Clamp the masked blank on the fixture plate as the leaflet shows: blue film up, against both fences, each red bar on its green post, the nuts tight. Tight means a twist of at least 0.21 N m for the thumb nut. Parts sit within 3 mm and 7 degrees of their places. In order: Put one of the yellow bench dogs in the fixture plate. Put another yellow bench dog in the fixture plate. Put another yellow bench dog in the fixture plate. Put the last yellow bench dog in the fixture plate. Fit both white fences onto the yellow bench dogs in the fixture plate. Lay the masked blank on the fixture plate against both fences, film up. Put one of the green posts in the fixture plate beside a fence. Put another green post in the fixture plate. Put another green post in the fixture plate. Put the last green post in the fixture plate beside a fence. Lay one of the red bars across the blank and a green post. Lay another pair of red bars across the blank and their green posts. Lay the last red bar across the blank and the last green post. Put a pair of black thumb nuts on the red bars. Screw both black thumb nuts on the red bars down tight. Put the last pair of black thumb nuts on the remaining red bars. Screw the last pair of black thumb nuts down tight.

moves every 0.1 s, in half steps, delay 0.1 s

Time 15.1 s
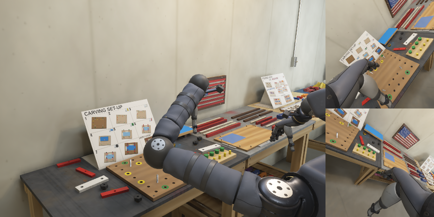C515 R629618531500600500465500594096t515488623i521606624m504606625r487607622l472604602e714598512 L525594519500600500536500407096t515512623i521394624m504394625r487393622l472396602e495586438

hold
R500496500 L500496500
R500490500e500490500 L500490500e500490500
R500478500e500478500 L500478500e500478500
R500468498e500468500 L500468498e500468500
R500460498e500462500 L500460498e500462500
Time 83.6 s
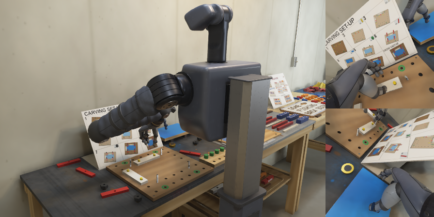C515 R495648652516598513426521436083t515498624i524596626m507595625r490540566l479540559e566580620 L483636577505600505577499436034t515478625i524428626m506429626r490460566l479461560e435596510

R510504507
R517502513
R523500519
R525500521i500499500
R527500523m500499500
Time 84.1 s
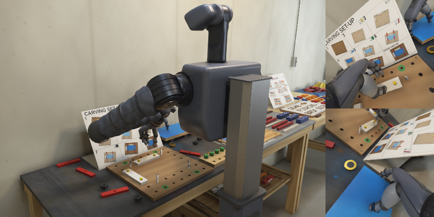C515 R499649655515598513426520436084t515498624i524597626m507596625r490540566l479540559e567580620 L483636577505600505577499436034t515478625i524428626m506429626r490460566l479461560e435596510

R525500521i500498500m500498500
R521500519
R517500515
R510498507
R502492502
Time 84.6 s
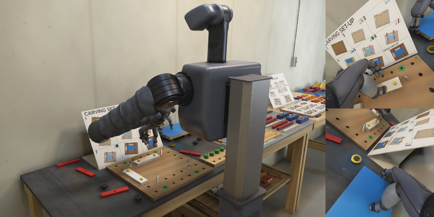C515 R505649660515598513426520436083t515498624i524595625m507596625r490540566l479540559e569580621 L483636577505600505577499436034t515478625i524428626m506429626r490460566l479461560e435596510

R498484498m499499500
R498478498i499499500
R498476498
R498476498i500501500m500501500e508486508
R498484498m501501500e506488506
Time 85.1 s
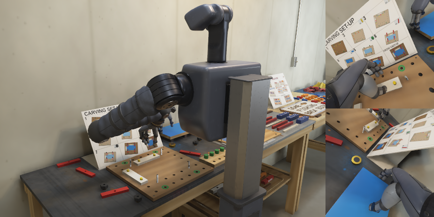C515 R505645660516598513426521436082t515498624i523594625m506595625r490540566l479540559e571579622 L483636577505600505577499436034t515478625i524428626m506429626r490460566l479461560e435596510

R500492498
hold
hold
hold
R500496502500506500500 L502494502
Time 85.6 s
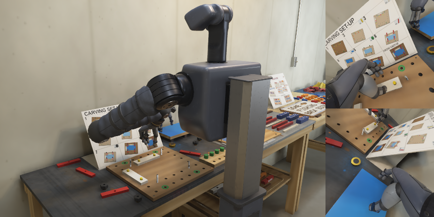C515 R505643660516598513426521436083t515498624i524596625m507595625r490540566l479540559e572577623 L483636577505600505577499436034t515478625i524428626m506429626r490460566l479461560e435596510

R500494504500514500500 L504488504
R502492508500520500500 L510488507
R505492512500526500500 L515490511
R509492518500530500500 L519492515
R509494520500534500500 L523496519
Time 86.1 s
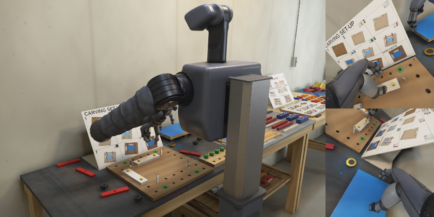C515 R505641662517598511417521447083t515498624i524596625m507595625r490540566l479540559e575577624 L485634578505600504577499436034t515478625i524428626m506429626r490460566l479461560e437596513

R509496522500536500500 L525498521
R509496522500536500500 L523502519
R509498522500536500500 L519506515
R509498522500538500500 L515510511
R509498522500538500500e518494505 L510510505
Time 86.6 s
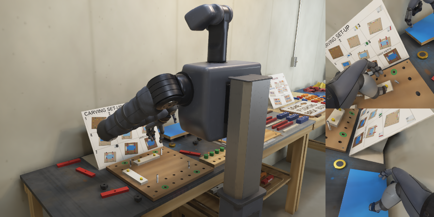C515 R508640668521598504404521481083t515498624i524596625m507595625r490540566l479540559e580577625 L491634584505600504577499436034t515478625i524428626m506429626r490460566l479461560e442598520

R509498522500536500500e516492505 L504510502
R509498522500536500500e518494501 L500508500
R509500522502536500500 L500504500
R509500522502536500500
R509502522500536500500
